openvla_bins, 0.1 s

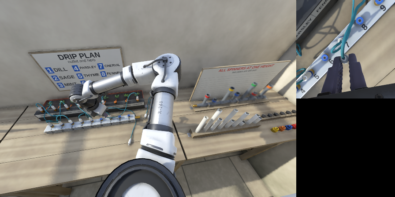R -257 95 638, 10 51 85, 91 30 -29, 12. Base. Head -9 46. Camera 656, 0 -69 -72

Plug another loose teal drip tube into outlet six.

114 130 137 148 118 110 0 128 128 128 128 128
